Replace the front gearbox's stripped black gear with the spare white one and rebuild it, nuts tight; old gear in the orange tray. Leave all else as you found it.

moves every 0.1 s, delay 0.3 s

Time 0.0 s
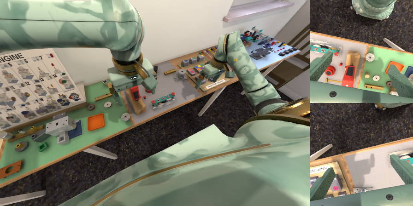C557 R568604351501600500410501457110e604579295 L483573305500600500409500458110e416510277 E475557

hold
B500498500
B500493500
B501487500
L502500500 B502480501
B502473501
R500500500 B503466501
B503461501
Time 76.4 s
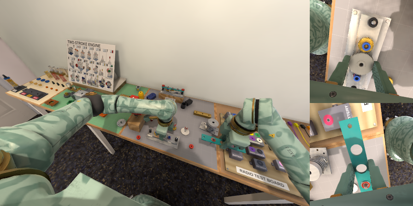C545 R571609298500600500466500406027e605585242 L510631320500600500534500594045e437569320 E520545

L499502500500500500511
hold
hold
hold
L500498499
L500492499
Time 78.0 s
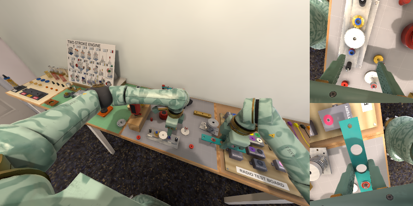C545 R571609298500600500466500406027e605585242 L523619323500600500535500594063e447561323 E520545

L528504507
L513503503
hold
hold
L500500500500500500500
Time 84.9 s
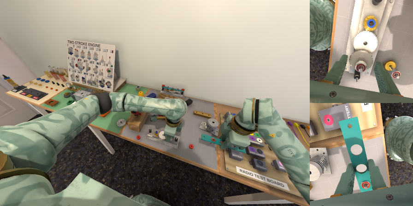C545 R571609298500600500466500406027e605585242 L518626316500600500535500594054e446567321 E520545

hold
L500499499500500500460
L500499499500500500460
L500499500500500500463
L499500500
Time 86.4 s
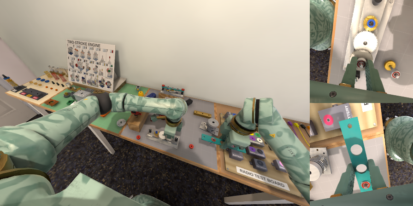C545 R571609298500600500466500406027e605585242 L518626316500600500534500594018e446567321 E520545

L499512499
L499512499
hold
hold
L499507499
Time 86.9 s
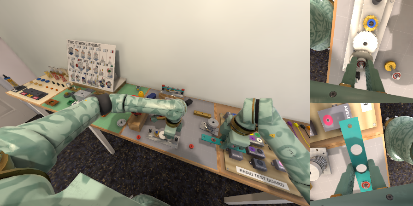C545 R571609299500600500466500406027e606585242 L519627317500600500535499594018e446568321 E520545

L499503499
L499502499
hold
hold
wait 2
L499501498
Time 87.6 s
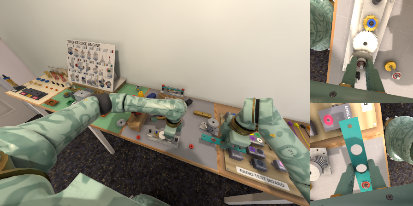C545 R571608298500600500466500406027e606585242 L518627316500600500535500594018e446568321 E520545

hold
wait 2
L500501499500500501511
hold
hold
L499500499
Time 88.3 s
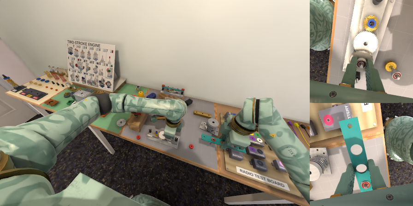C545 R571609298500600500466500406027e605585242 L518627316500600500534500594018e446568321 E520545

L499494499
L500484499
L503476505500500499511
L508475515
L515481527
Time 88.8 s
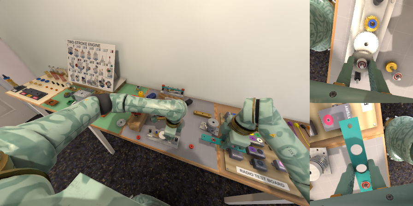C545 R571609298500600500466500406027e606585242 L518627316499600500534500594029e446567321 E520545

L521491537
L520501537
L514508526500500500500
L507509514
L503505505
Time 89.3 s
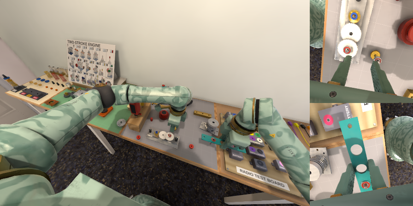C545 R571609298500600500466500406027e606585242 L524617326500600500535500594040e451561323 E520545

hold
L500500500
hold
L500503500
L499509500
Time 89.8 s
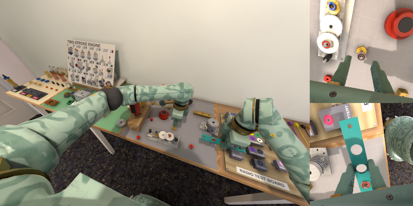C545 R571609298500600500466500406027e605585242 L528620333500600499535501594040e457562321 E520545

L499519499
L499528499
L500531499
L500527500
L499519500
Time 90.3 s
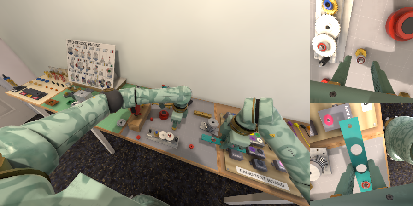C545 R571609298500600500466500406027e605585242 L528625334500600500534500594040e457564321 E520545

L499513499
L500507499
hold
L500500500
L499500500500500500460
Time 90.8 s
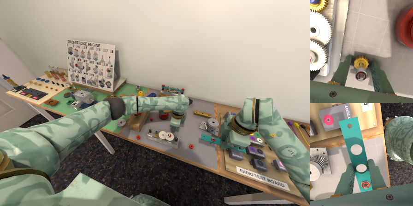C545 R571609298500600500466500406027e606585242 L528637334500600500534500594040e458571317 E520545

hold
hold
L500499500
hold
hold
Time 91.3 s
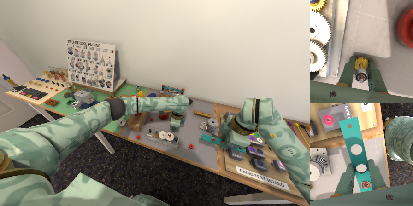C545 R571609298500600500466500406027e605585242 L528637334500600500534500594024e458571317 E520545

hold
L500493499
L500485499
L500476500
L499470499
L496462497
L491457493
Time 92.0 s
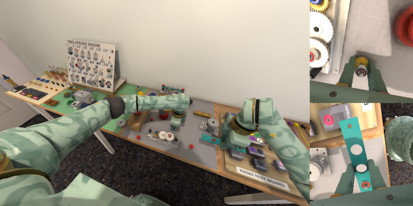C545 R571609298500600500466500406027e605585242 L528633334500600500534500594024e457570318 E520545

L482463486
L473475479
L467488474
L466497474
L473504479
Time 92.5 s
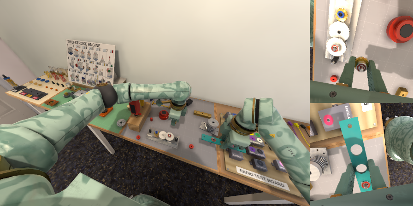C545 R571609298500600500466500406027e605585242 L524616331500600500535500594024e452560323 E520545

L483507486
L492505492
hold
hold
L500500500
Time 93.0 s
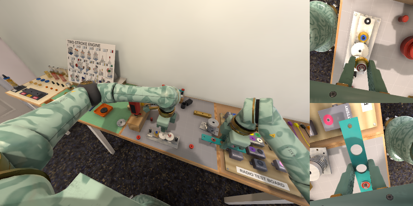C545 R571609298500600500466500406027e605585242 L510615320500600500535500594024e438559324 E520545

L500502500
L499510499e500511496
L499518499
L499518499
L500513500
L500511500
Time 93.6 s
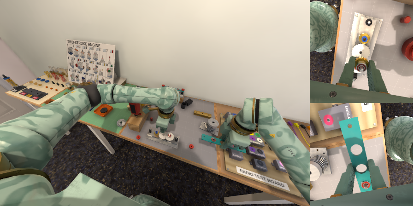C545 R571609298500600500466500406027e605585242 L510617320500600500535500594024e437561323 E520545

L499512499
L499513499
L499513499
L500511500
L500509500
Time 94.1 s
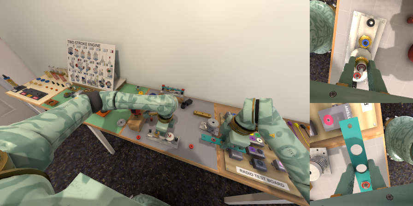C545 R571609298500600500466500406027e605585242 L509625320500600500535500594024e437566321 E520545

L500505500
hold
hold
L499501500500500500511
hold
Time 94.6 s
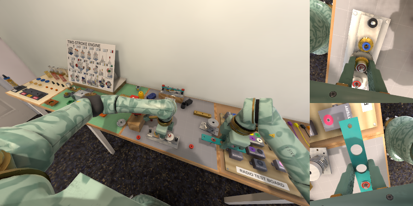C545 R571609298500600500466500406027e605585242 L510630320500600500535500594024e437570320 E520545

hold
hold
R494499502 L500491499
R484500505 L500476499
R471501510 L494467499500491500500
R459502514 L483471496500474500500
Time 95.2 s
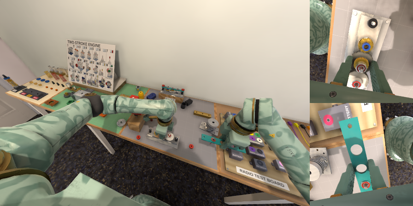C545 R571609298500600500466500406027e605585242 L509630320500600499535500594035e437570320 E520545

R451502517 L472480493500461500506
R449502517 L464490491500457500500
R448502518500500501500 L460496490500456500500
R447502518 L458499490500456500500e459493491
R448502518 L458500492499456500500
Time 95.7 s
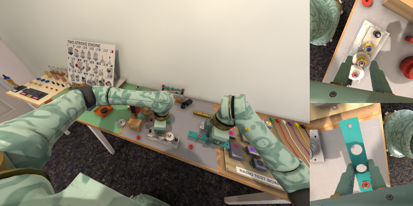C545 R555610304501600500466500406027e596586252 L503618318500600500504500600040e431560323 E520545

R448503518e455499521 L458500494499456500500
R449503517 L463502496500457500500
R451503516 L472504498500457500500
R457502514 L482504499500465500500
R469501511500500501500 L492503499499483500500
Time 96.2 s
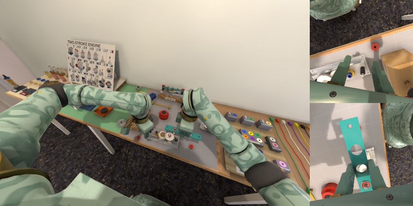C545 R529612314500600500466500406027e574586265 L482617314500600500432500573041e410555319 E520545

R482500506
R493500503 L500500500500500500500
R498500500
L500499499
hold
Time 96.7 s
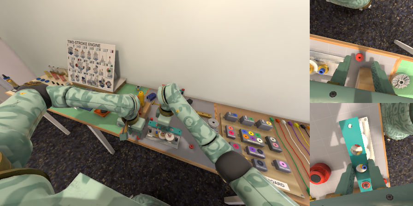C545 R510612320500600500466500406027e555584270 L474619314500600499406501535041e402554315 E520545

hold
R501505500
R501511499
R500515499
R500514499
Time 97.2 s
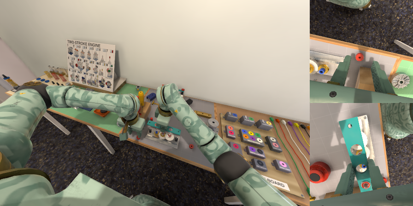C545 R509613321500600500466500406027e554584270 L474618314501600500406501535041e401554315 E520545

R500512499
R500510499
R500506500
hold
hold
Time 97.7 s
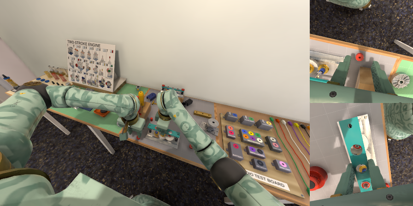C545 R510620320500600500466500406027e552588266 L474618314501600500406501535041e401554315 E520545

hold
R500504499e501500500
R500509499
R500511499
R500510499
R500506500
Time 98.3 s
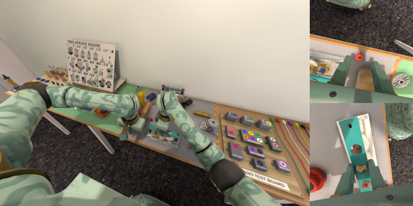C545 R510621321500600500466500406027e551589265 L474618314501600500406501535041e401554315 E520545

hold
hold
hold
hold
hold
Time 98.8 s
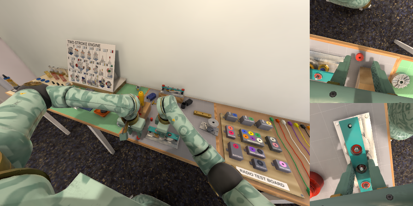C545 R510626321500600500466500406027e550591263 L474619314501600500406501535041e401554315 E520545

R500498500
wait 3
R501502500
R501504500
R500504500
hold
hold
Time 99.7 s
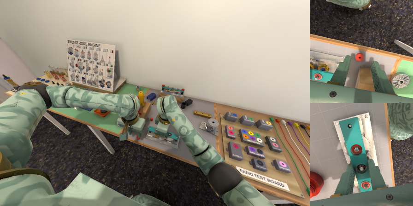C545 R510626321500600500466500406027e550591263 L474619314501600500406501535041e401554315 E520545

hold
R500502500
R500504500
R501504500
hold
hold
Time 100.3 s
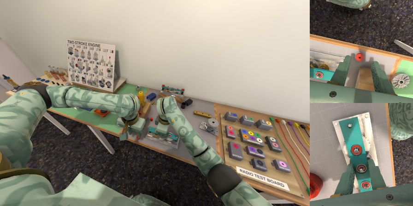C545 R509627321500600500466500406027e549592263 L474619314501600500406501535041e401554315 E520545

R500501500500499500513
hold
R500500500500500500500
hold
R500496499
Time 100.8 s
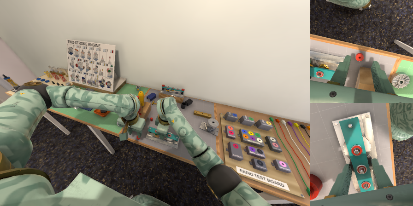C545 R510628321500600500467500406040e549592262 L474619314501600500406501535041e401554315 E520545

R499490499
R499484499
R499480499
R499478499500500500516
R499478499
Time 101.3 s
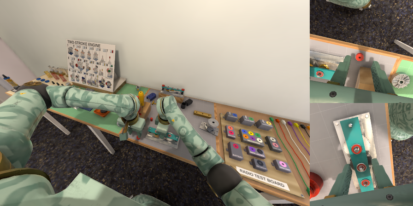C545 R509626320500600500466500406040e549592263 L474619314501600500406501535041e401554315 E520545

R499482499
R499490500
hold
hold
R500500499
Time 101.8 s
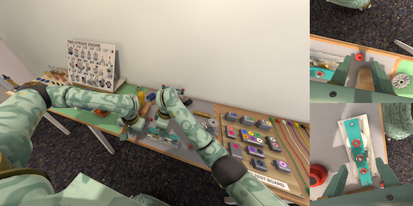C545 R509616320500600500466500406056e552587267 L474619314501600500406501535041e401554315 E520545

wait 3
R510499496500500500485 L503504507
R523499492e526503497 L505509514
R537499488e540505493 L505514512
R545500485e546505488 L503515507
R550501482 L501510502
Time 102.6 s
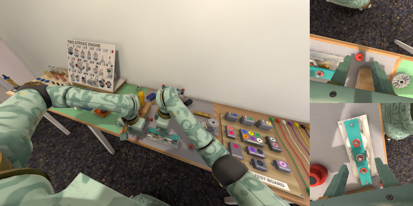C545 R510616320500600500466500406041e554587268 L474619315501600500406501535041e402554315 E520545

R551503481500500499500
R548509482 L500500499
R543515484
R530519489500501500500
R516518494
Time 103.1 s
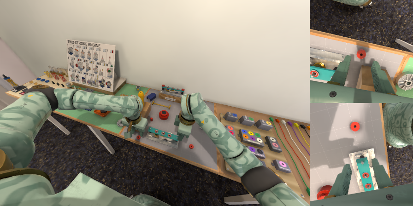C545 R530616313500600500466500406041e576590260 L475625319501600499406501535041e404557315 E520545

R505511498
R502504499
hold
hold
hold
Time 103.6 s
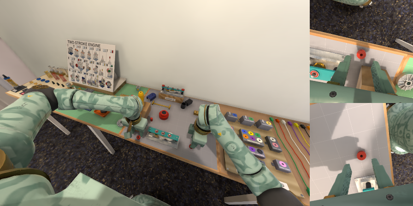C545 R546624307499600500466500406041e583596250 L475625319501600500406501535041e404557315 E520545

hold
R501513499 L500512500
R502525498e491513488 L500524499
R501526498 L500526499
R500519500 L500519499
R500513500 L500513500
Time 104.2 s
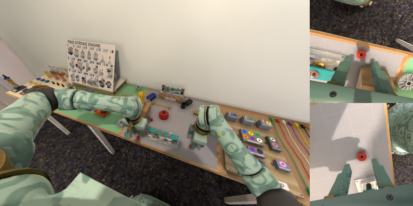C545 R546626307500600500466500406041e582597249 L475627319501600500406501535041e404558315 E520545

R500509499 L500509499
R500504499
hold
hold
R500499500500500499460 L499500500500500501460
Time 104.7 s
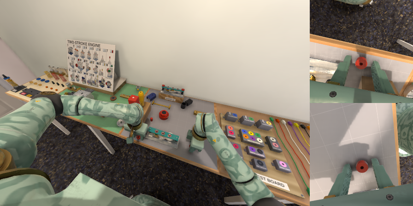C545 R546636307500600500466500406041e578602244 L476636319501600500406501535041e405563314 E520545

hold
R500500500500500500500
hold
hold
hold
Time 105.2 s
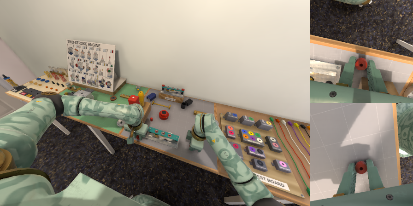C545 R546636307501600500466500406022e578602244 L475637319500600500406500535021e405563314 E520545

hold
R500490499 L500489499
R500480500500497500500 L501478500500498500500
R499471501500484500500 L506464503500488500500
R496469502500470500500 L513457506500477500500
R491470504500462501500 L527465511500472500500
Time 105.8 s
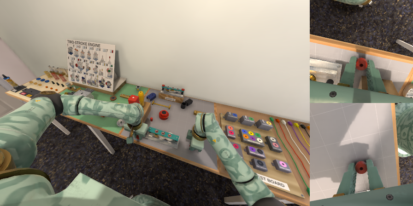C545 R546634306500600500466500406022e578601244 L475634318500600500406500534021e405562314 E520545

R486473505500460501500e504481521 L538481516500470500500
R479481508500459501500e492487520 L536497516500470500500
R473489510501460501500e483492518 L525505511501472499500
R469496510501460501500e478496516 L512505505501483499500
R470500510501460500500e475499513
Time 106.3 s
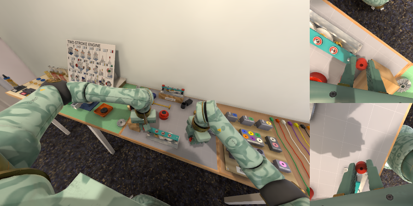C545 R542620308500600500523500403021e585592254 L487619324499600499400499492021e414554320 E520545

R476504508501460500500e476503507 L500500500500499500500
R483506506501463501500e481505502
R491504503501476501500e490504500
hold
hold
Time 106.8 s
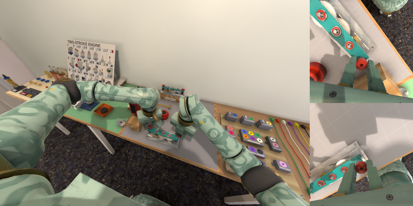C545 R528619313500600500581500442021e574589262 L492621326500600500404500471021e421555322 E520545

hold
hold
R500500499
hold
R500500499
R500500499
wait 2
R500503499 L500502500
R500507499 L500505499
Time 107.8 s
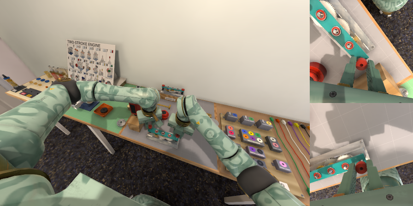C545 R527620314500600500589500454021e571590262 L492620326500600500404500472021e420555323 E520545

R500508500 L500507499
R500507500 L500507500
R500507499e493506494 L500507500
R500506499e492507494 L500506499
R500504500 L500503499
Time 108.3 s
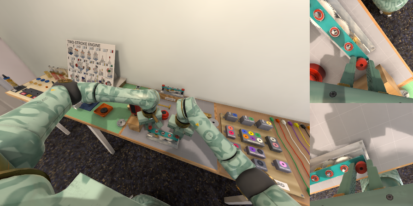C545 R527623314500600500589500454021e571592261 L492623326500600500404500472021e421556322 E520545

hold
hold
R500503500500523500500 L500502499500523500500
R501503500499546499500 L500502499500546500500
R501503500499557499500 L500502499500557500500
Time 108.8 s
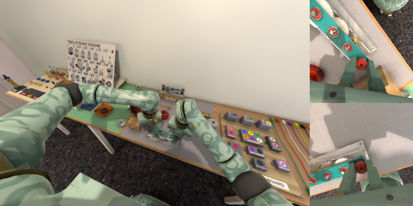C545 R527624314500600500589500454021e568594259 L492625326500600500404500472021e421557322 E520545

R501503499499559499500 L500502499500559500500
R501504499499560499500e485508493 L500502499499560500500
R501504500499560499500e490505496 L500502499499560501500
R501504500498558499500e495502498 L500502499500558501500
R501504500498559500500e498501499 L500502499500559501500
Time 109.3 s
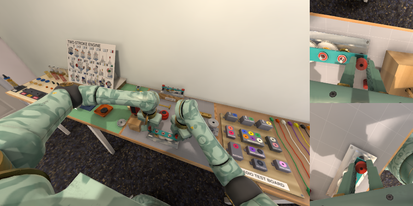C545 R527624314500600501526501403021e563597256 L492625326500600500414500552021e420559321 E520545

R501504500498559500500e499501499 L500502499500559501500
R501504500499556499500e499501499 L501502499500556501500
R501504500499537499500 L501502499500537501500
hold
hold
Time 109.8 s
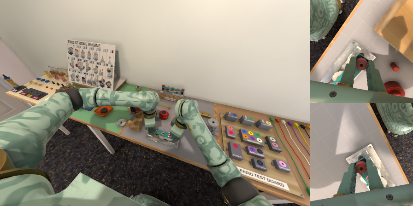C545 R527624314500600501430500428021e561598256 L492625326500600500501500600021e420562321 E520545

hold
R501503500500477500510 L500501499500477500510
R501502500500454501509 L500501499500454500509
R500501500500442501500 L500500499500442500500
R499498500501442501500e517490508 L500498499500442499500
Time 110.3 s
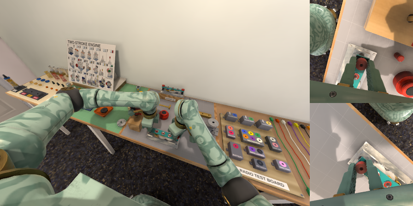C545 R527624314500600501418501443021e560598256 L492625326500600500520500598021e420563320 E520545

R500497500501443501500 L500498499500442499500
R500498500501442501500 L500498500500442500500
R500498499501442501500e507495503 L500499500500442500500e501497501
R500498499501442501500e502499501 L500499500500441500500
R499498499501442500500e501500500 L500499499501441499500
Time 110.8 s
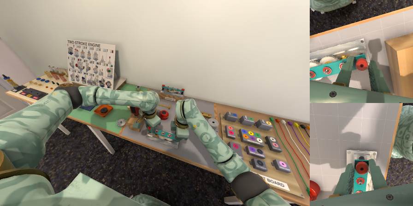C545 R527625314500600500505500400030e567595259 L492625326500600500427500569030e420560321 E520545

R499499500501449500470e500500500 L500498500501450499470
R500499500500488500500 L500499500500488500500
R500500500500531500500 L500499500500531500500
R500500499500554500500 L500499500500554500500
R500500499499559500500 L500499500500559501500
